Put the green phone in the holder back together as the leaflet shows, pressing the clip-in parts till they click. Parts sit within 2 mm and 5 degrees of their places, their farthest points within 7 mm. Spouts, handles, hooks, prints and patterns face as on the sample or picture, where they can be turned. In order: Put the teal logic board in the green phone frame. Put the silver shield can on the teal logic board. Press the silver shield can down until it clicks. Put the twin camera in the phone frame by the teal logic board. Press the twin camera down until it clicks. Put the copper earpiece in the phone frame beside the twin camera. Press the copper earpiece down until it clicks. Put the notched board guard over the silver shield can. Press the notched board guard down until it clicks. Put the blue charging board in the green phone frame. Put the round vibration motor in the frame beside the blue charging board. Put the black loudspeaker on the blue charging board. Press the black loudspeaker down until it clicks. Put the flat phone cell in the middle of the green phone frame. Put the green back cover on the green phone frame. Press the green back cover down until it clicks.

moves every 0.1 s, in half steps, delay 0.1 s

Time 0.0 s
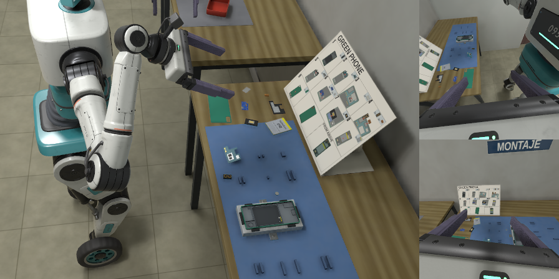C549 R526670453584549524516519403128e459693388 L488702563507566426402492484128e432703643

hold
B499500497
B497500490
B494500480
B491500469
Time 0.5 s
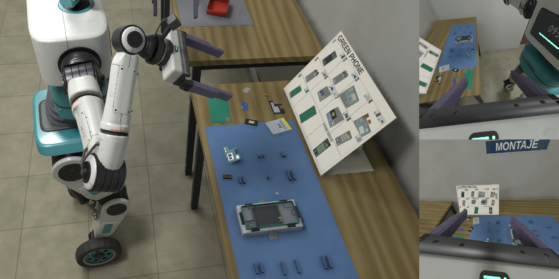C549 R523670449585549521513519403128e454693386 L489702560505566425401492487128e435703641

R497500497 L499500498 B488500460
B485501451
L499500498 B482501443
B481501437
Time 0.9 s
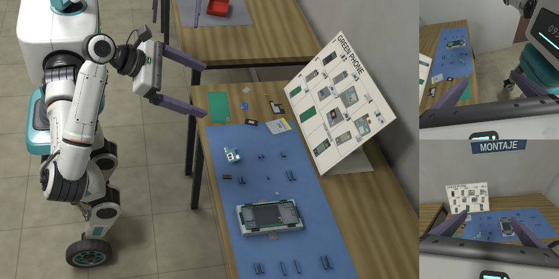C549 R506670430587549508499519402128e429694378 L488702545493566425400492502128e447703633

B479501432
R499500498 B478502427
B477502423
L500498500 B477502421
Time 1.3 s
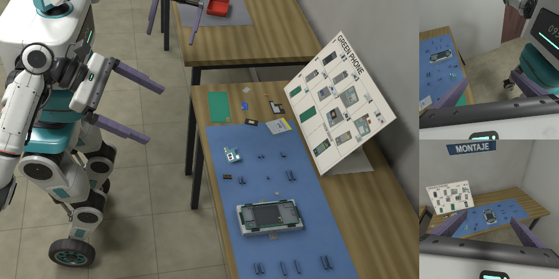C549 R475670407587548489477519404128e388694374 L483702523477566429403492524128e463703618

B476502421
B476502423
B477501425
B479501428
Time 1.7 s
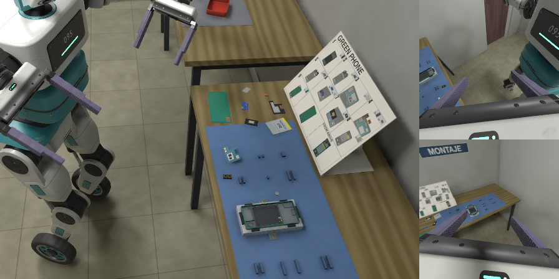C549 R437670391582548469455519413128e345694379 L473702501461566436412492546128e476703599

B480501433
B482501439
R502500501 B484501446
B486501455
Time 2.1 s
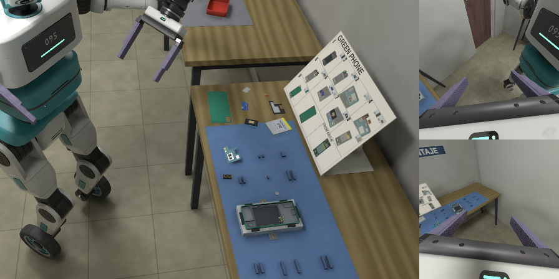C549 R405670385574548454440519423128e312694390 L461702486450566445422492562128e482703581

B489501464
R502500501 B492500473
B495500482
R504500500 L501502503
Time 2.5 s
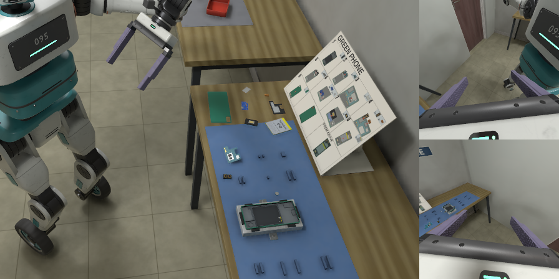C549 R390670384570548447433519428128e298694398 L455702480445566450428492569128e484703573

B506500499
B517500501
B530500500
L504502495 B542500500
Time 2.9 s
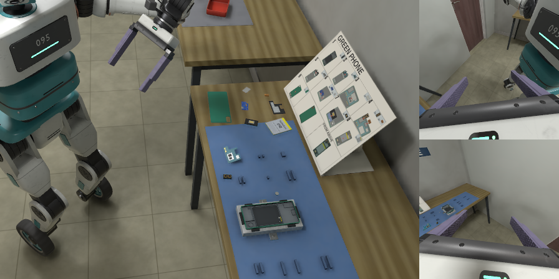C549 R395670380570548447433519428128e303693394 L460702477445566449428493569128e490703569

B551500500
B558500500
B561500499
B562500499
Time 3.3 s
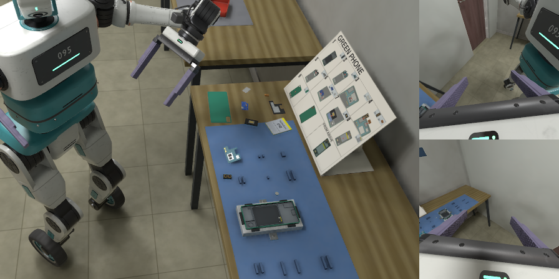C549 R416670366570548447433519429128e324693380 L481702462445566450428493569128e510703555

B560500500
B554500500
B546500500
B536500500
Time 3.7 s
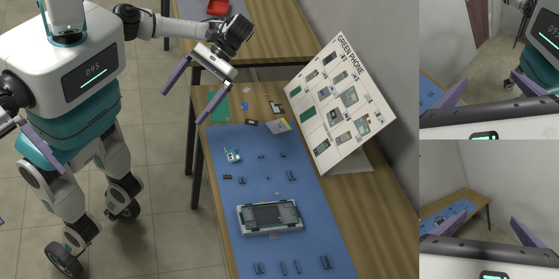C549 R436670352569549447433519429128e344693366 L501702448445566450428492569128e530703541

B524500500
B511500500
hold
hold
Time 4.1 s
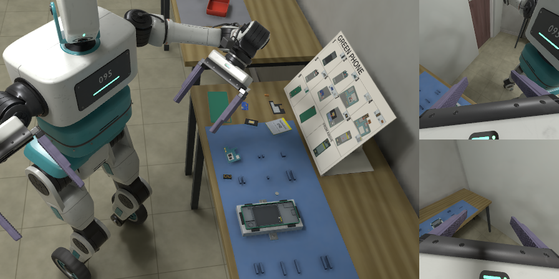C549 R442670348570549447433519429128e349693362 L506702444445566450428492569128e536703537

hold
hold
hold
hold
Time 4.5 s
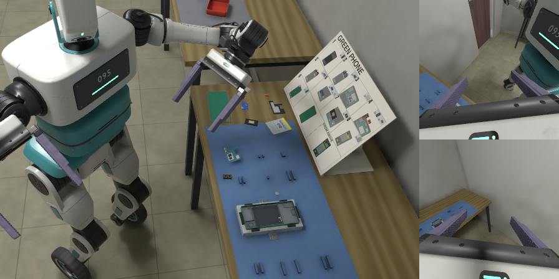C549 R441670348570549447433519429128e349693362 L506702445445566450428492569128e535703537

L510504497500496500460
L521508491500490500460
L537514485497482501460
L551520480497474501500
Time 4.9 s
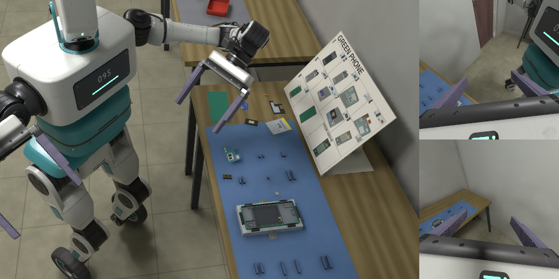C549 R441670348570549447433519429128e349693362 L509703443447566447425493565128e535703538

L562524480497466501500
L567528478496464500460
L567530480496462500460
L564530481496462500468
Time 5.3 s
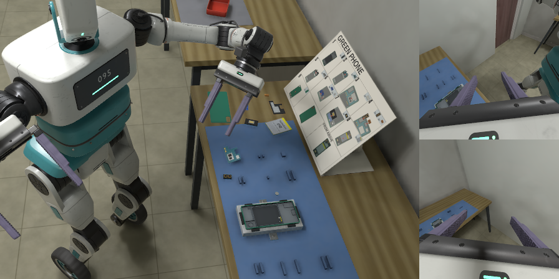C549 R441670348570549447433519429128e349693362 L523709438462564433411493545061e534706544

L559528483496462500500
L555528486496462500500
L552530489496462498500
L551530493494462498500
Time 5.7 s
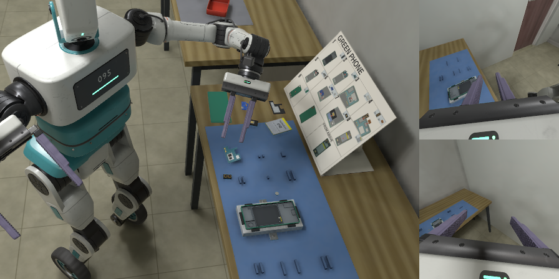C549 R441670348570549447433519429128e349693362 L537716435486562423401494514039e531709552

L545530495494462498500
L543530496496462498500
L539530499496460498500
L537530500496460498500
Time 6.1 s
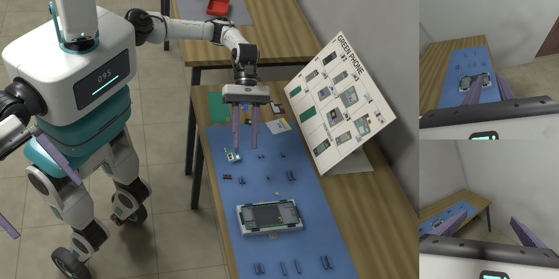C549 R441670348570549447433519429128e349693362 L547723434510559420401495484039e529710557

L533530505496462498500
L529532508497462497500
L527530509497462497500
L524530510497462497500
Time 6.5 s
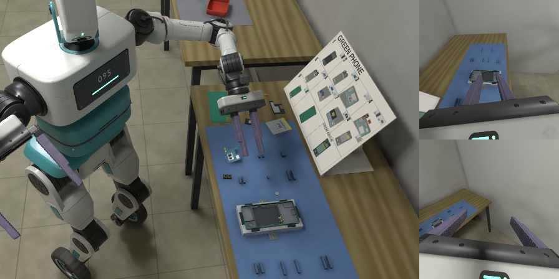C549 R441670348570549447433519429128e349693362 L552729435531557424408496460039e527712558

L521532513497462497500
L517530516497462497500
L514530519497460497500
L509530521499462497500
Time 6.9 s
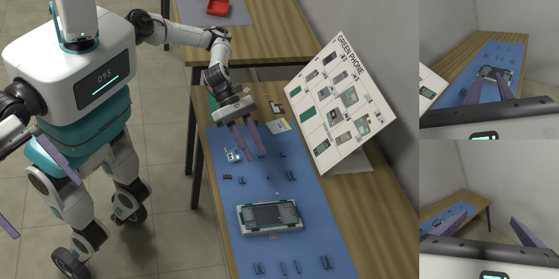C549 R441670348570549447433519429128e349693362 L557736438555554436426497433039e526721553

L504524517499470497500
L501516513499478497500
L500514511499482497500e505502483
L499514508501484498500e527452487
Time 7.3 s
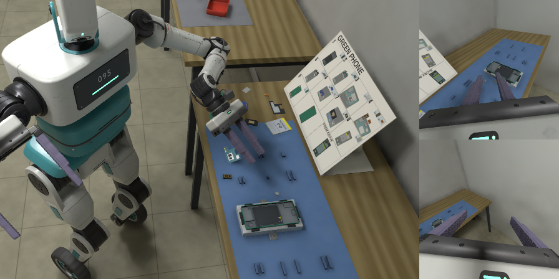C549 R441670348570549447433519429128e349693362 L557741442567552447440497420039e526725548

L497514507501484498500e543406485
L498514514501482498500e541392478
L499516519500482500500e529410471
L499518519500482500500e519440469
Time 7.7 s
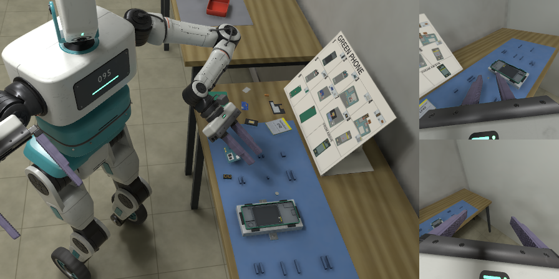C549 R441670348570548447433519429128e349693362 L557744444574551456451498413039e534705544

L497520518500480500500e513460458
L492528525501472498500e512476440
L488532534501464498500e506502431
L482534538502462496500e503512428
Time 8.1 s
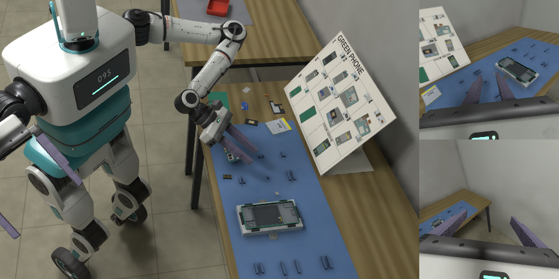C549 R441670348570549447433519429128e349693362 L555749450583549473470498405039e536701532

L479536541502462496500e499510424
L474536541502462496500e497502423
L471538540501462498500e493476411
L471538540501464498500e488442398
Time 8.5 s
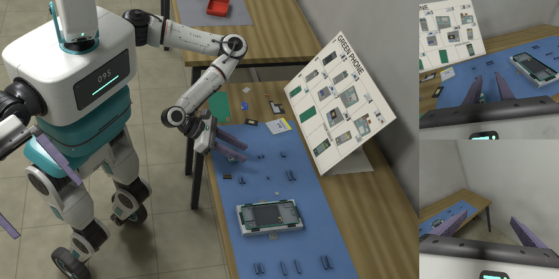C549 R441670348570549447433519429128e349693362 L550757459588547497497499400039e536700515

L474532541502466496500e480442401
L476528538501472498500e478466426
L480526528500478500500e483490452
L486524518500486500500e490502472
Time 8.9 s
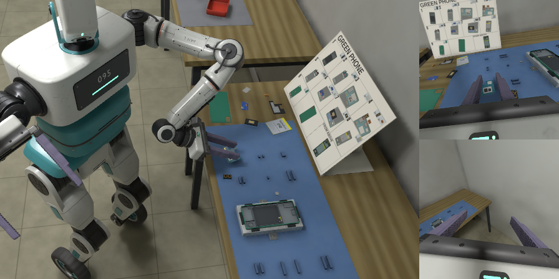C549 R441670348570548447433519429128e349693362 L545763467588544516518499402039e531692498

L491518511502492501500e493506484
L496508505
hold
hold
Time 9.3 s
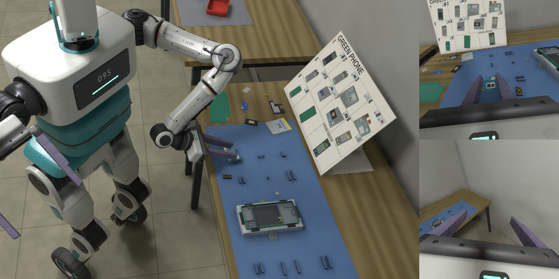C549 R441670348570549447433519429128e349693362 L544766468587544520522500402039e531693496

hold
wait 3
L502514501498498499500
L504528500
L503530499499498502500
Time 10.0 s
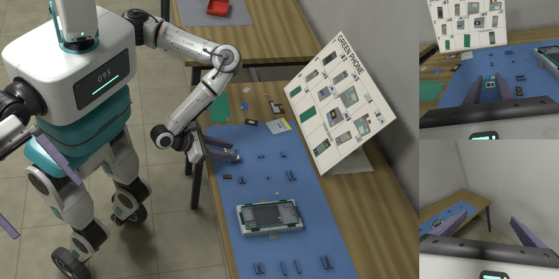C549 R441670348570549447433519429128e349693362 L544769468587544520523499403039e530695495

L500522500
L500512500
L500512500499502502487
hold
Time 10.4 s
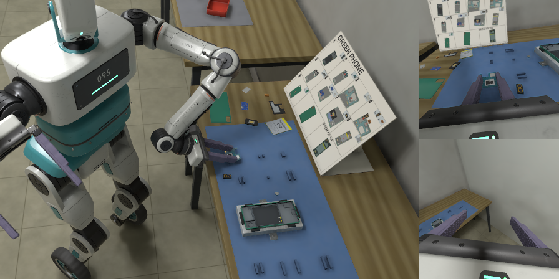C549 R441670348570548447433519429128e349693362 L544770468588543521523499403039e530696495

hold
hold
hold
hold
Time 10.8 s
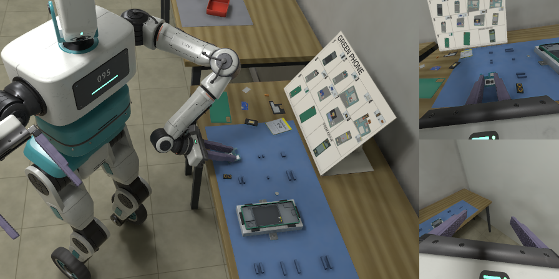C549 R441670348570548447433519429128e349693362 L544770468588544520523499403028e530696495

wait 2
L502504501
L500498500
L502486494
L508474486499500502500
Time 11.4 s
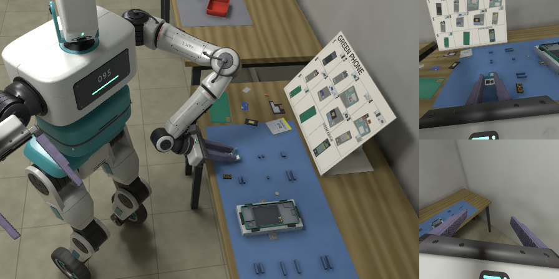C549 R442670348570549447433519429128e349693362 L544769468587545520523499403028e530695495

L521466470500500506500
L536462450499502508500
L548464431498502510500
L554470421497502512500
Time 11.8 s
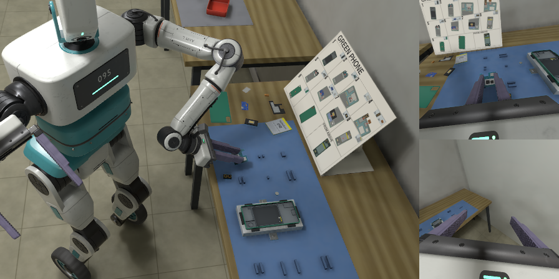C549 R441670348570548447433519429128e349693362 L551762457585550519522500403028e531688496

L558476416497504514500e492470488
L559482414497504514500
L560486412495504513500
L560492412495504513500
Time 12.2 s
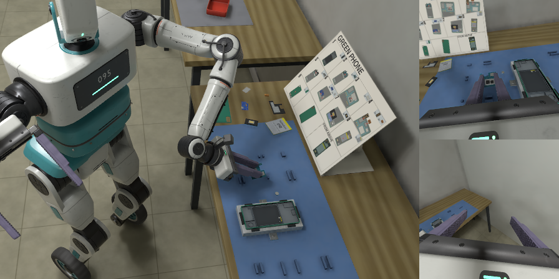C549 R441670348570549447433519429128e349693362 L563758441580558517521500402028e529684494

L560496412497504514500
L557500413497504512500
L553506418497504512500
L547512426498504510500
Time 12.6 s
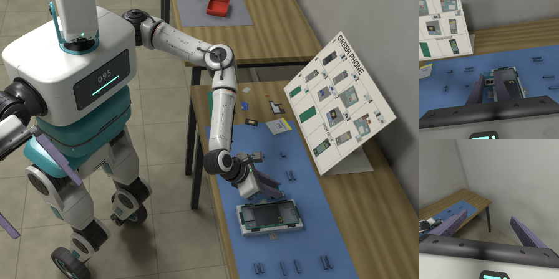C549 R441670348570549447432519429128e349693362 L577757420573567515519500402028e522689481

L540520439497504507500
L530526452498504506500
L518524471497504503500
L508522486497502501500
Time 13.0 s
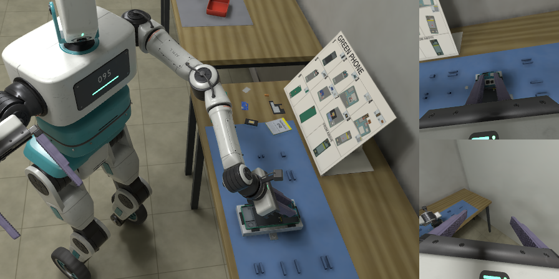C549 R441670348570549447432519429128e349693362 L584761410569571512518500402028e513697471

L504514495
hold
hold
hold
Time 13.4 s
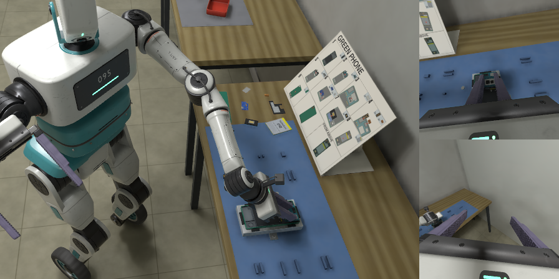C549 R441670348570549447433519429128e349693362 L584763409569571512517500402028e512698470

hold
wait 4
L501504498
L501508498
L500510500
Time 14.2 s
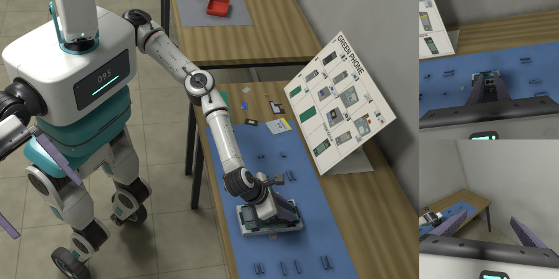C549 R441670348570549447433519429128e349693362 L584764409569571512517500402028e511699469

L500506500
L500504500500498500500
hold
hold
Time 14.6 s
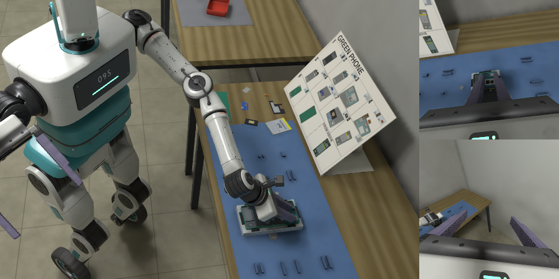C549 R441670348570549447433519429128e349693362 L585765409569571513518499402028e510700469

hold
hold
hold
hold
L500500500500500500505
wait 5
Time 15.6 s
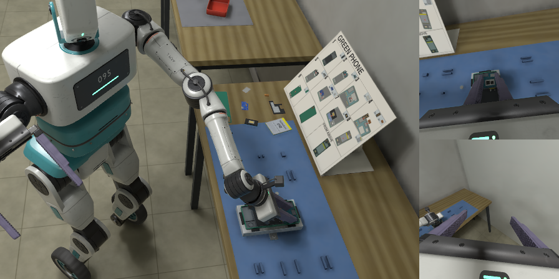C549 R441670348570549447433519429128e349693362 L584765409569571513518500402033e510700468

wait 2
L499490508500502500509
L498480521500504500500
L497478540500506500500
L493482553500508500500
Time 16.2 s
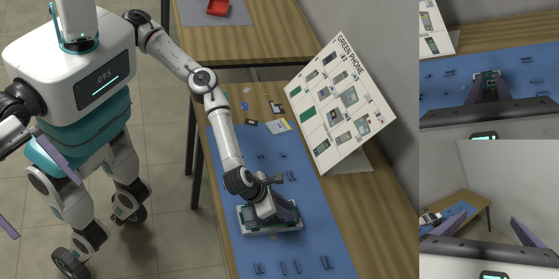C549 R441670348570549447433519429128e349693362 L584762412570571511516499401033e519694477

L491484563500510500500
L489488580502514501500
L489490597502516501500
L487492605501516503500e541458621
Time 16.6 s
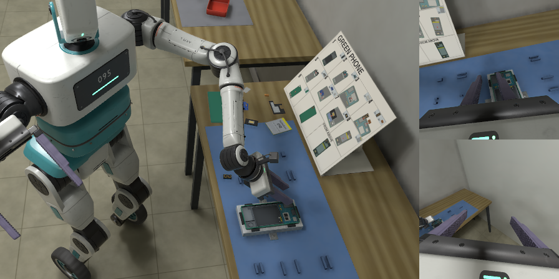C549 R441670348570548447433519429128e349693362 L582759428571570504506500400042e532685499

L485494606501518503500e529462620
L485496606502518501500
L487498607502518501500
L487500607502516501500
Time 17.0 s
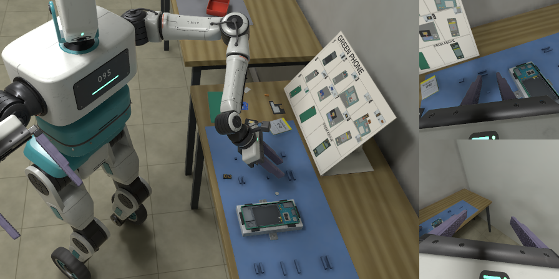C549 R441670348570548447433519429128e349693362 L579757451571570494492500400042e536679527

L485502606502516501500
L483502605500518500500
L483502605499518502500e455532648
L485504606501518503500e435550648
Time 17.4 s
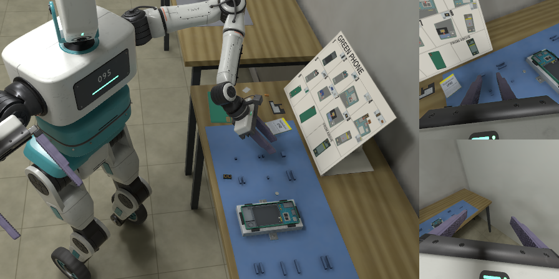C549 R441670348570549447433519429128e349693362 L576757471570570486480500402042e533680550

L487504607502518501500
L487506607500516500500
L485506606500516500500
L485508606501518498500e365540603
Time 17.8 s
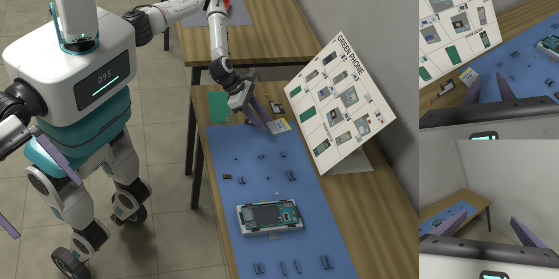C549 R441670348570549447433519429128e349693362 L572758497566571475465499406042e507694588

L485510606500518500500
L486512609502518501500
L487512607500518500500
L485514606500518500500
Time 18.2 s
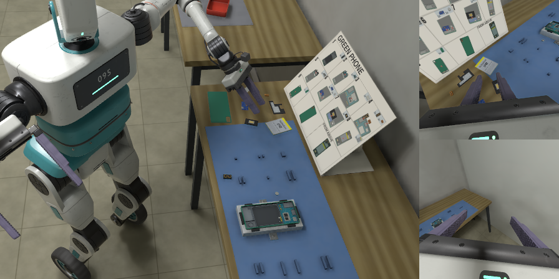C549 R441670348570548447433519429128e349693362 L568760520562571466453499412042e478697602

L484514604502518501500e420460517
Re500498500 L485516595503516499500e441462506
L489518586501514498500e454480503
L492520572500512500500e462508502
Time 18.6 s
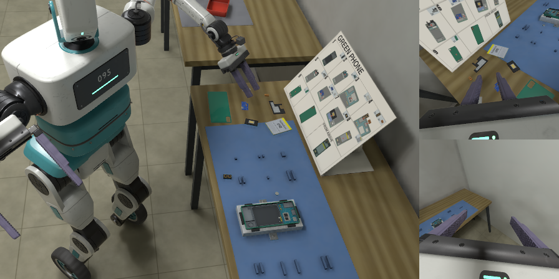C549 R441670348570549447433519429128e349693362 L565764543558571459442500418042e463690604

L493520555500512500500
L493520534
L495520517500504500500
L497514507
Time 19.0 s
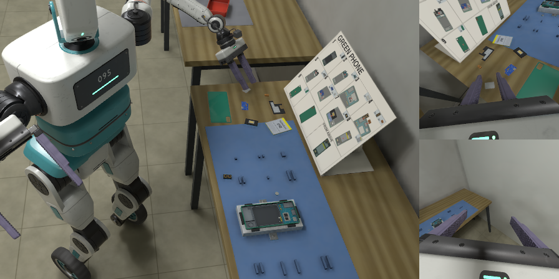C549 R441670348570549447433519429128e349693362 L563768553555570455437499422042e459695604

hold
hold
hold
hold
hold
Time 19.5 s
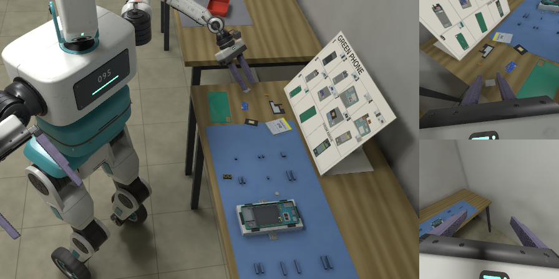C549 R441670348570549447433519429128e349693362 L563769554555570455437499423042e459695604

hold
L500512500
L500522500502500501500
L501522498
L498520499
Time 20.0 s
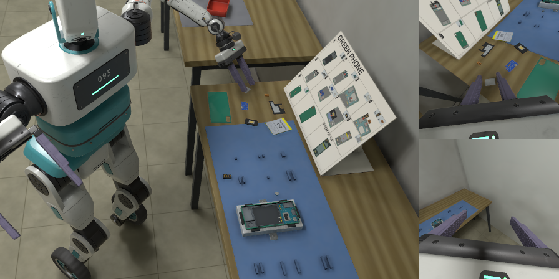C549 R441670348570549447433519429128e349693362 L563772554554571455437500423042e460695604

L500510500
L499508502
hold
L499508502500500500486
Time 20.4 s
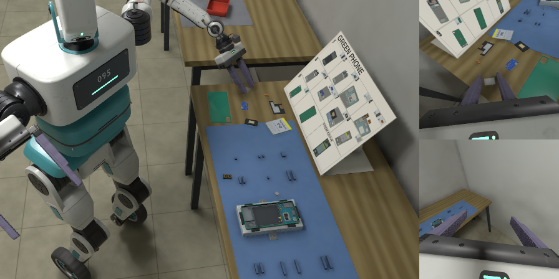C549 R441670348570548447433519429128e349693362 L563773554555570455437500423042e460696604

hold
hold
hold
hold
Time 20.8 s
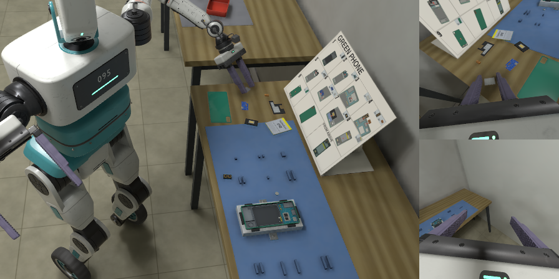C549 R441670348570548447433519429128e349693362 L563773554555570455437500423031e460696604

hold
L500508500
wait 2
L501498492
L504486480501498503500
L508476458502492501500e529458499
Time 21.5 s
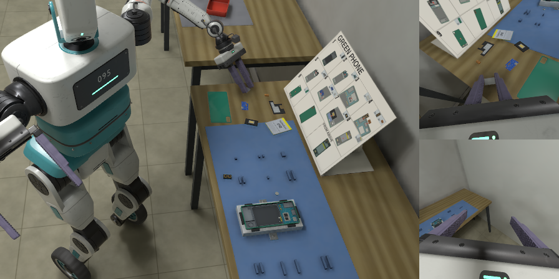C549 R441670348570549447433519429128e349693362 L563772552555570455437500422031e461694604

L509474437502488501500e540462497
L509476424500488500500e540486497
L509480424498488499500e536518497
Re502500501 L512482423498486499500e537540494
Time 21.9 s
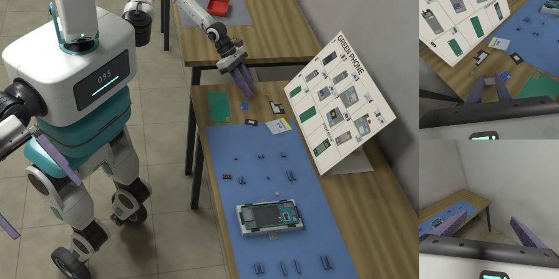C549 R441670348570549447433519429128e349693362 L565767538558571460443500418031e469691604

L514484413500484500500
L518482404500482500500
L517484399500482500500
L518484397500480500500
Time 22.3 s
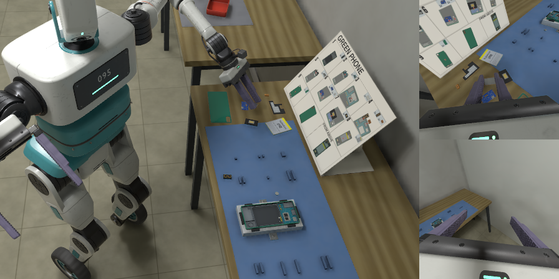C549 R441670348570549447433519429128e349693362 L568764518562571467453500412031e488698599

L516486396498480499500
L515488394498482499500
L515490394500482500500
L515492394500482500500
